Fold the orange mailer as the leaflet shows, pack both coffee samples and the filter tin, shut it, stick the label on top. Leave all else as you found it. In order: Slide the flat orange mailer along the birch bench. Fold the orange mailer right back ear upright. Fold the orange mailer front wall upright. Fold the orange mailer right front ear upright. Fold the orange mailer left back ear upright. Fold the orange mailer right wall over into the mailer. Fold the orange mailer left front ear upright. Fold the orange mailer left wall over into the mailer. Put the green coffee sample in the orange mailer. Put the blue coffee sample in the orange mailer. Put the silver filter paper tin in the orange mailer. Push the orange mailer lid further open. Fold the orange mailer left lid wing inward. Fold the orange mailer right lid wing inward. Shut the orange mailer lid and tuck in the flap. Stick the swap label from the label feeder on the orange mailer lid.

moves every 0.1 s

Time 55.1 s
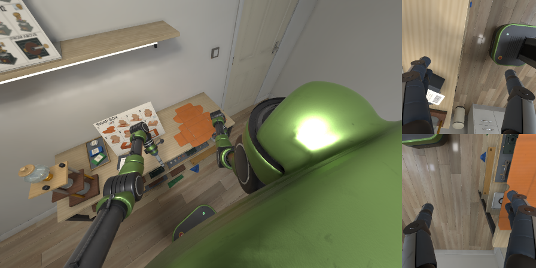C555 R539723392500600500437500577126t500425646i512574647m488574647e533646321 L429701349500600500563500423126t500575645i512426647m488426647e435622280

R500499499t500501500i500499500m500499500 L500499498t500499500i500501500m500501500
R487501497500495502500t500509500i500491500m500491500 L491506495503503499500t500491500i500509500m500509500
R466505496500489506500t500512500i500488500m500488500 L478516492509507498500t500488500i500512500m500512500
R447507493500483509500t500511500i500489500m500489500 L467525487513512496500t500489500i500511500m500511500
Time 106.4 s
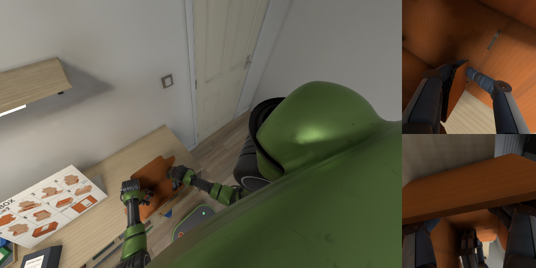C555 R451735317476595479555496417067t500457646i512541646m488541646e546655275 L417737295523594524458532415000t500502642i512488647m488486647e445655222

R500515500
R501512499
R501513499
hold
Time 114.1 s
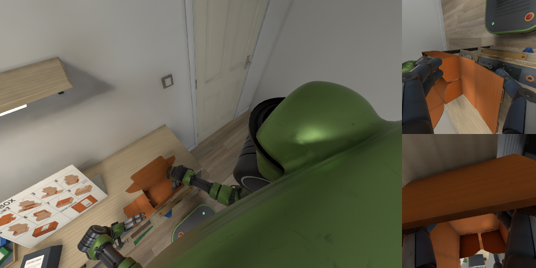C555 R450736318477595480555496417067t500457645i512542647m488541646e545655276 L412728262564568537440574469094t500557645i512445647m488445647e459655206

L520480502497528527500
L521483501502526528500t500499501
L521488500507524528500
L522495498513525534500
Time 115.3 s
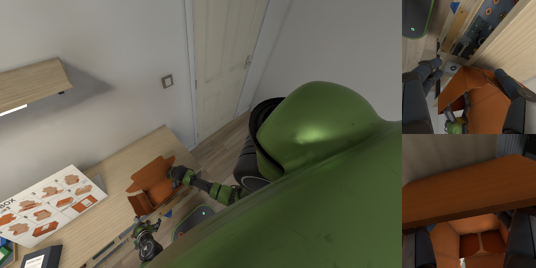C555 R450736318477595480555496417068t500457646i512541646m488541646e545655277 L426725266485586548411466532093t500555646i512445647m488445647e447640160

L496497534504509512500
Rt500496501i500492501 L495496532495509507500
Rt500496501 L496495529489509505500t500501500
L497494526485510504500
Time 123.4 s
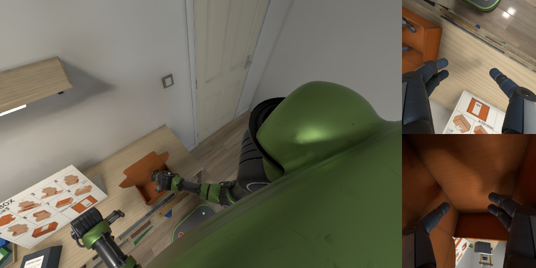C555 R426729313459591491553515416068t500457645i512542647m488541646e537656280 L390704257502596527459526413073t500546645i512456646m488456647e462654201

R515457496t500500501 L467497464507443512500
R517458498 L466496463508444513500
R521467504497503499500 L467495462508445513500
R525476510495508497500 L468494461508446513500
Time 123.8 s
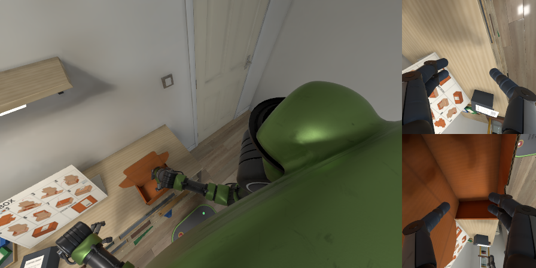C555 R431714313459591491552515416068t500457646i512542647m488541646e545655278 L376702244468591526520534408073t500546645i512456646m488456647e465654202

R530485517492512495500 L469493460508446513500
R532491521490514494500 L471491458508446514500
R535495523489516493500 L473490457508447514500
R536497524489518493500 L475488456508447514500
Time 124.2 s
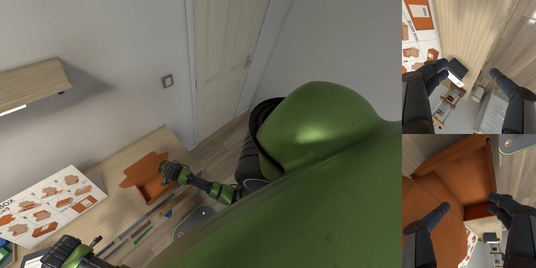C555 R442710320463592486538501407068t500457646i512542647m488541646e548655275 L365699229442582504565549442073t500546645i512456646m488456647e465654205

R538498525488519493500 L477486455509447515500
R539499525488519493500 L479485454509447515500
R540499525488520493500 L482484453510447515500
R541498524488520493500 L484483453511447515500
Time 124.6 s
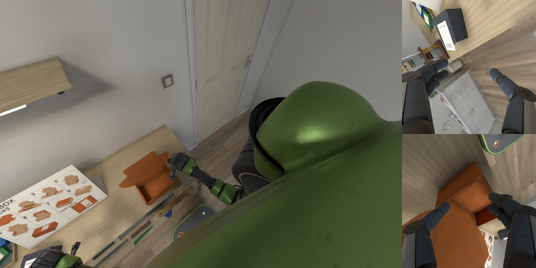C555 R456710329467592481514485402068t500457646i512542647m488541646e547655273 L356694212436572472575566497073t500546645i512456646m488456647e462655208

R542497523488521494500 L485482453511447516500
R543497523488521494500 L487481453511447516500
R543497522488521495500 L488480454512446517500
R543496522488521495500 L490479454513446517500
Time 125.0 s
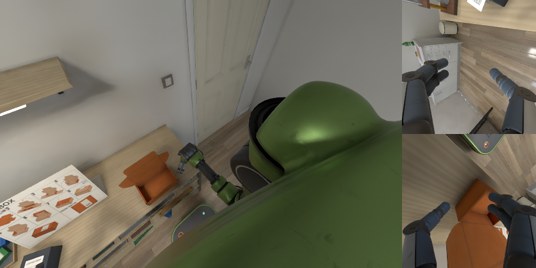C555 R471709337467591475487469406068t500457646i512542647m488541646e545655270 L351687194451567444545574549073t500546645i512456646m488456647e455656210

R544495520489522496500 L491479455514446517500
R544494520489522496500 L493478455514446517500
R545493519489522496500 L493477456515446518500
R545493518490522497500 L494477456515447519500
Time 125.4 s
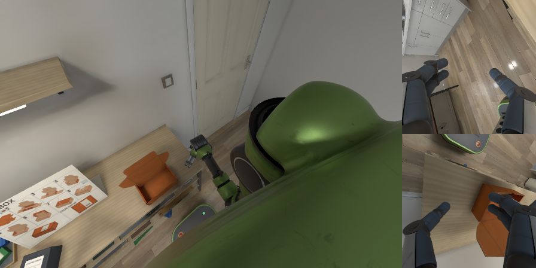C555 R487707344463588471461457418068t500457646i512542647m488541646e542655270 L349680178480571432486566573073t500546645i512456646m488456647e444655210

R546492517490523498500 L494477456516447519500
R546492517491523498500 L495476457517447520500
R546491516491523498500 L496475457518448520500
R545491515492522499500 L496476458518449520500
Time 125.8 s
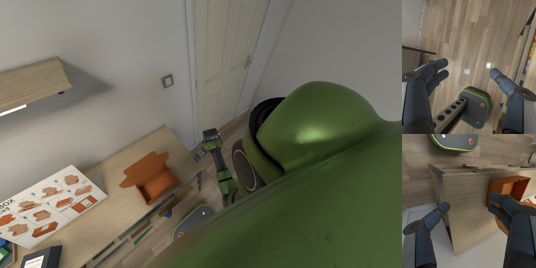C555 R503704350456586472440449438068t500457646i512542647m488541646e538655272 L347672163504583444428541556073t500546645i512456646m488456647e433654206

R545490514492522500500 L496476459519450520500
R545490513493522500500 L496476460519452521500
R545490513493522500500 L497476460520454520500
R542490511494520501500 L498478463519458519500
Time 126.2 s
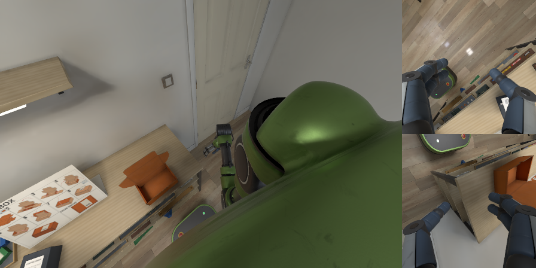C555 R518700355449583478426444462068t500457646i512542647m488541646e536655276 L345664149508595470401511509073t500546645i512456646m488456647e425651198

R529493507496513501500 L499484475513471513500
R514497503499506500500
R504500501 L501497498501496502500
hold
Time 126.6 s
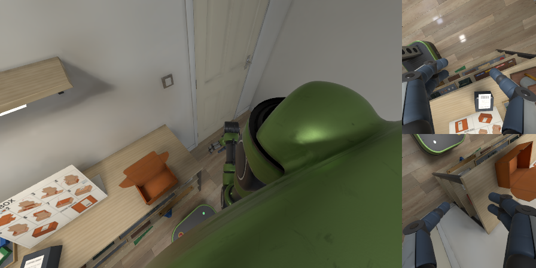C555 R525698357445582481423442473068t500457646i512542647m488541646e536656278 L344660143503599483401500484073t500546645i512456646m488456647e423650194

hold
hold
hold
R502499499 L502499499
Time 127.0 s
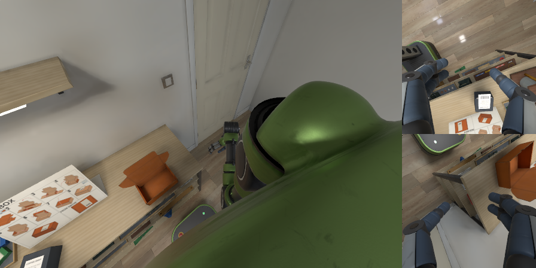C555 R525698357446582481423443473068t500457646i512542647m488541646e536656278 L344660143503598483401500484073t500546645i512456646m488456647e423650194

R503499499 L504499498
hold
L503499499
hold
hold
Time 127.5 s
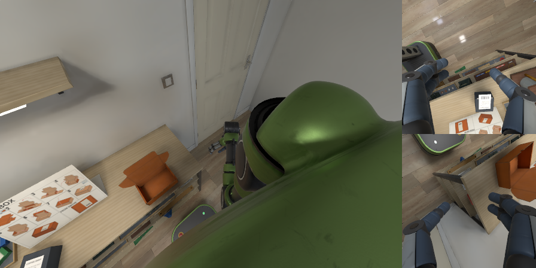C555 R526698357446582481423443473068t500457646i512542647m488541646e536656278 L345660143503598483401500484073t500546645i512456646m488456647e423650194

B499501498
B497507491
B493516480
B488526467
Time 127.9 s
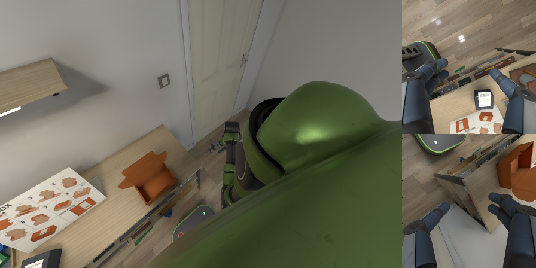C555 R525699356446582481423442473068t500457646i512542647m488541646e535655278 L345659142503598482401500484073t500546645i512456646m488456647e423650192

B484535456
B481542446
B479549438
B478554432
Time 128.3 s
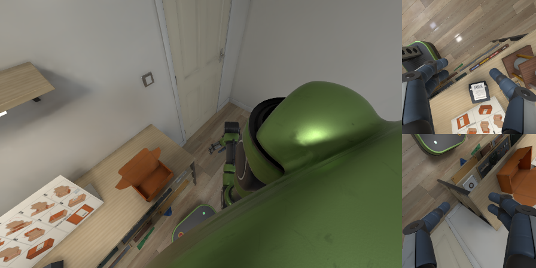C555 R525698357446582481423443473068t500457646i512542647m488541646e535656282 L345660143503598483401500484073t500546645i512456646m488456647e425650195

B477558427
B476559424
B475560423
B476559425
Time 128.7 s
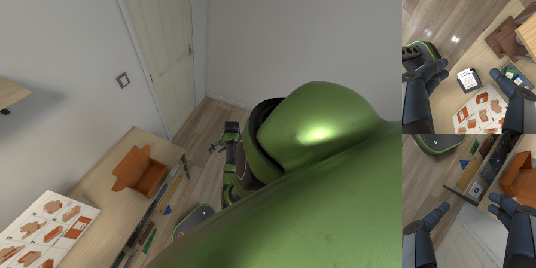C555 R526698357446582481423443473068t500457646i512542647m488541646e536656282 L345660143503598483401500484073t500546645i512456646m488456647e425650195

B477556429
B478552434
B480546440
B483539449
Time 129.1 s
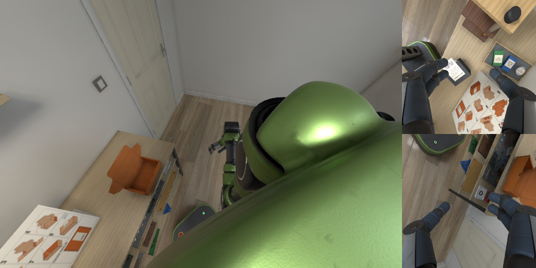C555 R526698358446582482423443472068t500457646i512542647m488541646e536656282 L345660143503598483401500484073t500546645i512456646m488456647e425650196

B486531460
B490523471
B494513482
hold
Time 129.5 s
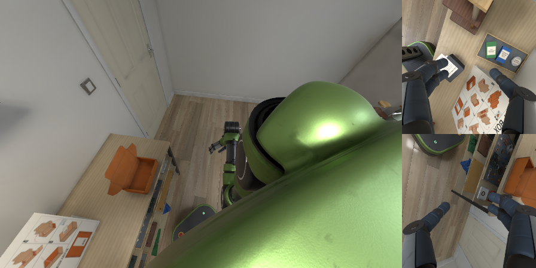C555 R526698358446582482423443472068t500457646i512542647m488541646e537656280 L345660144503598483401500484073t500546645i512456646m488456647e424650196

hold
hold
hold
hold
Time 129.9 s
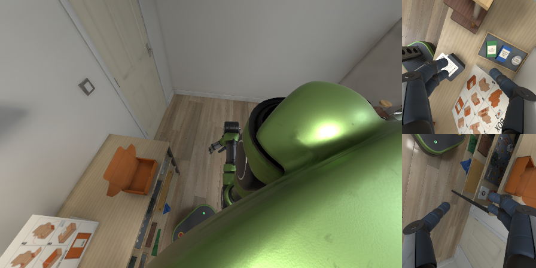C555 R525698357446582481423443473068t500457646i512542647m488541646e535656277 L345660143503598482401500484073t500546645i512456646m488456647e423650193

hold
hold
hold
L502498501
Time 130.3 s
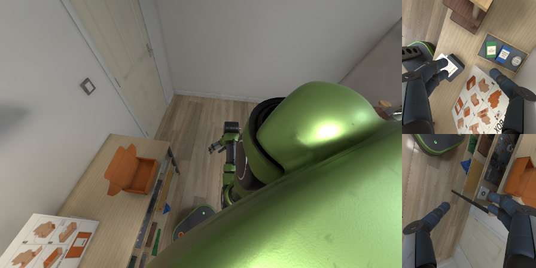C555 R526698357446582481423443473068t500457646i512542647m488541646e536656278 L345660143503598483401500484073t500546645i512456646m488456647e423650194

hold
hold
hold
R501500499 L501500499
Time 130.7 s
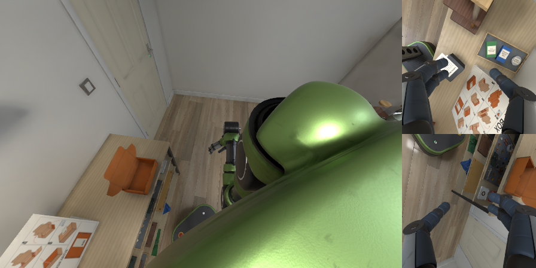C555 R526698357446582481423443473068t500457646i512542647m488541646e536656278 L345660143503598483401500484073t500546645i512456646m488456647e423650194

R501504499e500504500 L501504499e500504500
R501510500e500510500 L501510500e500510500
R501517500e500518500 L502517500e500518500
R501523500e500523500 L501522500e500523500
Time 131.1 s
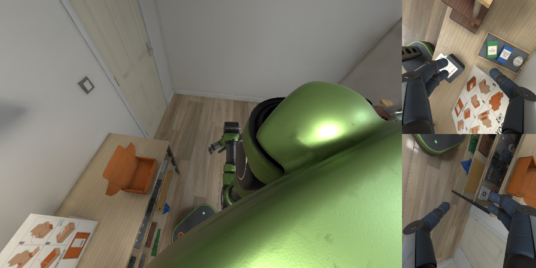C555 R526698357446582481423443473068t500457646i512542647m488541646e536654278 L345660143503598483401500484073t500546645i512456646m488456647e423649194

R501529500e500525499 L501528500e502526501
R501530500e500525499 L501529500e502526501
R501528500e500525500 L501527500e501525501
R501525500e500525500 L501525499e500525500
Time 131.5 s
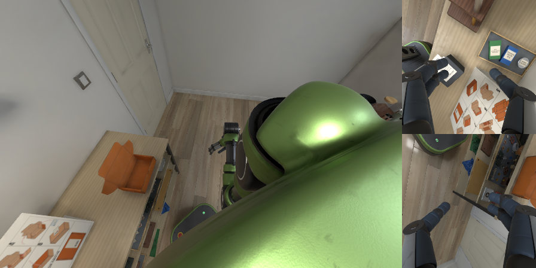C555 R526700357446582481423443473068t500457646i512542647m488541646e536654278 L345661143503598483401500484073t500546645i512456646m488456647e424649194

R501524500e500525500 L501524499e500525500
R501525500e500525500 L501524499e500525500
R501525499e500525500 L501524500e500525500
R501525499e500525500 L501525500e500525500
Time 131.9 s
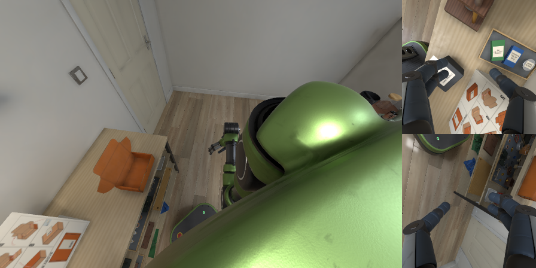C555 R526700357446582481423443473068t500457646i512542647m488541646e536654278 L345662143503598483401500484073t500546645i512456646m488456647e424649194

R501524499e500525500 L501524500e500525500
R501524500e500525500 L501523500e500525500
R501524500e500525500 L501523500e500525500
R501524500e500525500 L501523500e500525500
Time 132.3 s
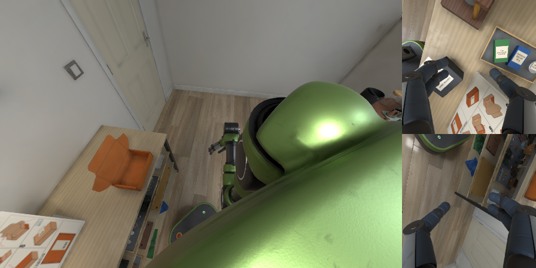C555 R526700357446582481423443473068t500457646i512542647m488541646e536654278 L345661143503598483401500484073t500546645i512456646m488456647e424649194

R501524500e500525500 L501524500e500525500
R501524500e500525500 L501523499e500525500
R501520500e500525501 L501520499e498524499
R501514500e500521501 L501514499e497520498
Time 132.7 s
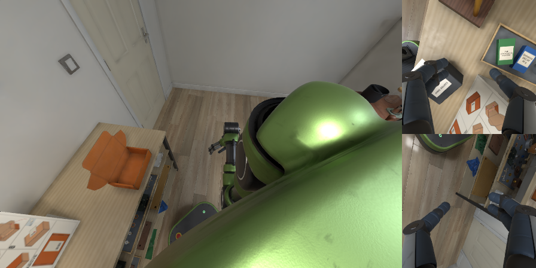C555 R526699357446582481423443473068t500457646i512542647m488541646e536654278 L345661143503598483401500484073t500546645i512456646m488456647e424649194

R501507500
hold
L502500500
hold
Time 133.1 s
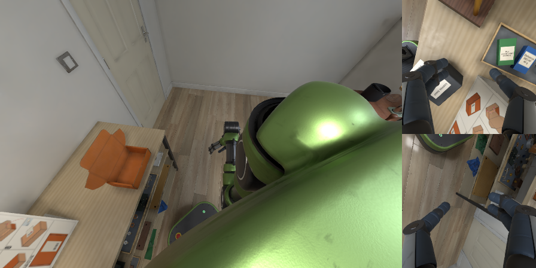C555 R526698357446582481423443473068t500457646i512542647m488541646e536656278 L345660143503598483401500484073t500546645i512456646m488456647e423650194

hold
hold
L485511492501497500500t500496500i500503500m500503500
L469523483501495499500t500493500i500505500m500505500
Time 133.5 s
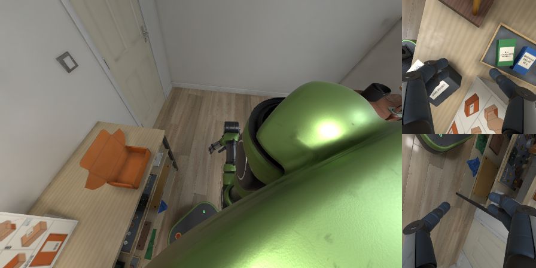C555 R526698357446582481423443473068t500457646i512542647m488541646e536656278 L342662141503599483402500482071t500544645i512457646m488457647e422650193

L457531477501493499500t500497500i500503500m500503500
L454533475501493499500t500492500i500506500m500506500
L454532476500493500500t500501500i500500501m500500499
L456531478499494501500i500499500m500499500
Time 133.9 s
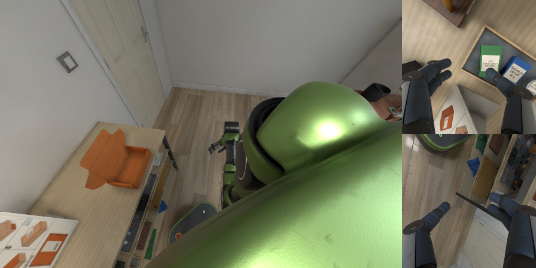C555 R526698357446582481423443473068t500457646i512542647m488541646e536656278 L326674133507599485404503473062t500540645i512460647m488461646e412644188

L458529479498494502500
L462527481498495502500
L475518487
hold
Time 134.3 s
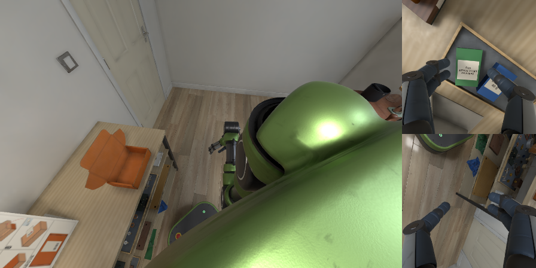C555 R526698357446582481423443473068t500457646i512542647m488541646e536656278 L314682127507598484405501468066t500542645i512459647m488459647e402637184

hold
L501498500
hold
hold
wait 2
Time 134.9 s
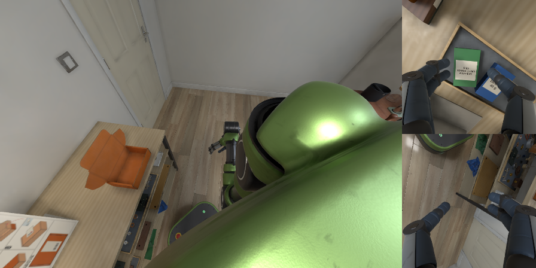C555 R526698357446582481423443473068t500457646i512542647m488541646e536656278 L313682127506598483405501468066t500542645i512459646m488459647e402637184

L500499499
hold
hold
hold
L503508502t500504500i500496500m500496500
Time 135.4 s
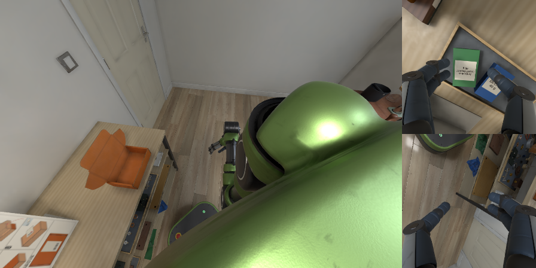C555 R526698357446582481423443473068t500457646i512542647m488541646e536656278 L313683127506598483405500468066t500542645i512459646m488459647e401637183

L505517503500499501500
L505524503
L503523501
L501518500
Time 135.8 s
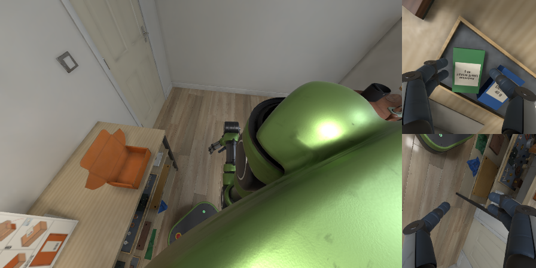C555 R526698357446582481423443473068t500457646i512542647m488541646e536656278 L314690128506598484405500467073t500546645i512455647m488455647e403638184

L501513500
L501507500
L501503500
hold
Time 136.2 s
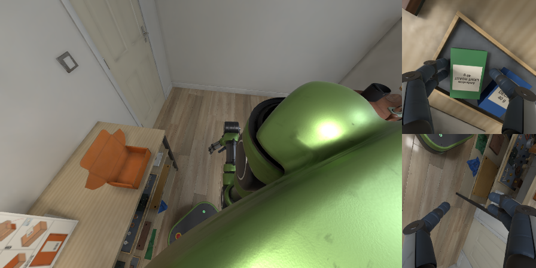C555 R526698357446582481423443473068t500457646i512542647m488541646e536656278 L314693127506598484405500467074t500546645i512455646m488455646e403638184

hold
Lt500496500i500504500m500505500
Lt500488500i500512500m500512500
Lt500488500i500512500m500513500
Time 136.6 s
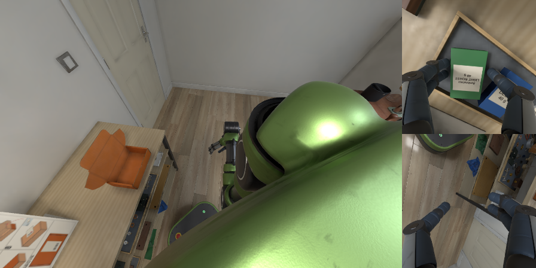C555 R526698357446582481423443473068t500457646i512542647m488541646e536656278 L314693128506598484405500467062t500539646i512462647m488457646e402638184

Lt500488500i500512500
Lt500495500i500505500m500512500
Lt500498500i500502500m500500501
Lt500495499i500505499m500501500
Lt500492498i500508499m500503500
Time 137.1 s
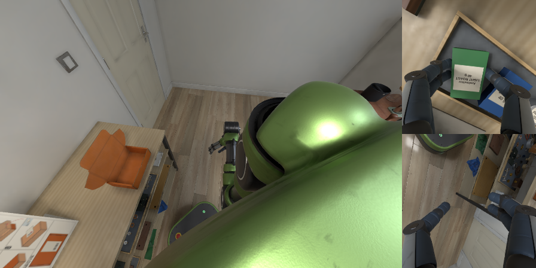C555 R526698357446582481423443473068t500457646i512542647m488541646e536656278 L314693128506598484405500467053t500534646i512465647m488463646e402638184

L501501500m500504500
L501496500t500491498i500510498m500506500
L501489500
L501477500
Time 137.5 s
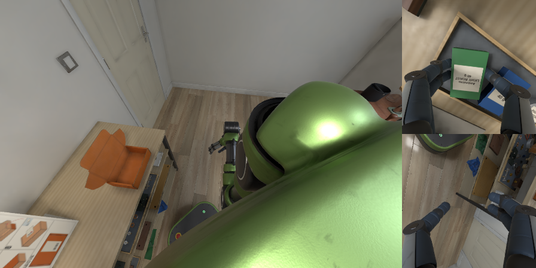C555 R526698357446582481423443473068t500457646i512542647m488541646e536656278 L314691128506598484405500467051t500533645i512465647m488464646e403638184

L503467501499500500500
L509466507496502496500
L517470515493505492500
L526476523491506487500
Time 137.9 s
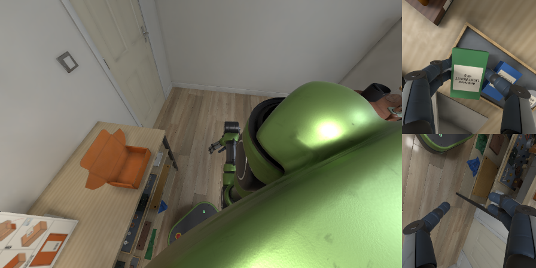C555 R526698357446582481423443473068t500457646i512542647m488541646e536656278 L317680131511597478404504471051t500533645i512465647m488464646e404639186

L533480528490506485500
L537482535490506484500
L539484540490505484500
L539487548493506485500
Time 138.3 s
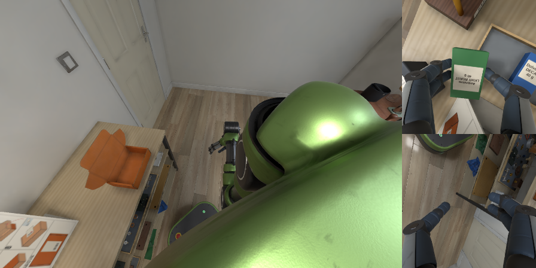C555 R526698357446582481423443473068t500457646i512542647m488541646e536656278 L331674143526590465405518476051t500533645i512465647m488464646e410645195

L538490556497506486500
L535493564501507488500
L533495570503508489500
L530497575506510490500
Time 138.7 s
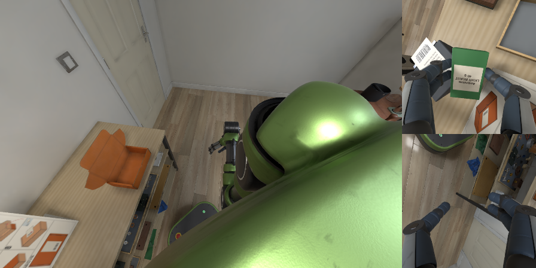C555 R526698357446582481423443473068t500457646i512542647m488541646e536656278 L343672166535586462406532486051t500533645i512465647m488464646e418649204

L529499578507511491500
L528501582508514491500
L529502584508516492500
L529502586508519492500
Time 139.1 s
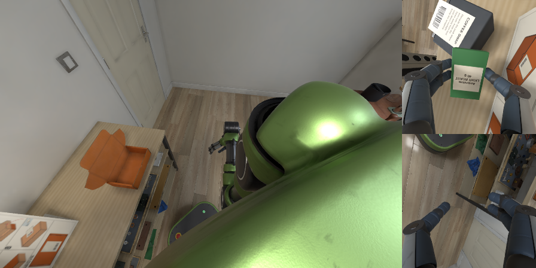C555 R526698357446582481423443473068t500457646i512542647m488541646e536656278 L353672195536585462409541505051t500533645i512465647m488464646e426652211

L530502587508520493500
L531501588508523494500
L532501587509525495500
L534500586509527496500
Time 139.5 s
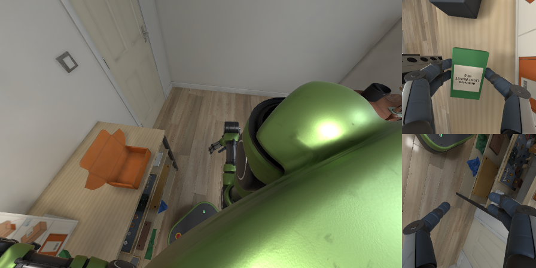C555 R526698357446582481423443473068t500457646i512542647m488541646e536656278 L364672226531586460418546535051t500533645i512465647m488464646e433654216

L536500585509529497500
L538498584509531498500
L539497584510533499500
L541497583510534500500
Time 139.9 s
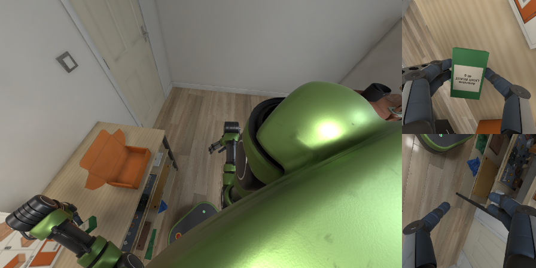C555 R526698357446582481423443473068t500457646i512542647m488541646e536656278 L376672255516590459439542567051t500533645i512465647m488464646e438654219

L541496582510535501500
L541495581511535503500
L539493581512534504500
L537493580513532504500
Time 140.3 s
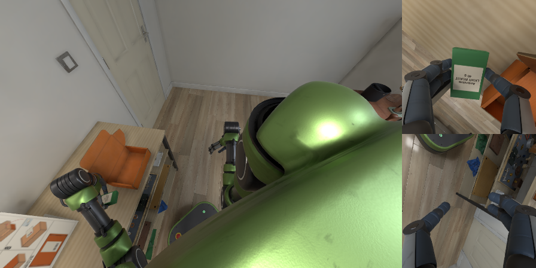C555 R526698357446582481423443473068t500457646i512542647m488541646e536656277 L390670284496594467472531591051t500533645i512465647m488464646e440654224

L533492579514530504500
L526492577514526504500
L518493575514522503500
L511496572514517502500
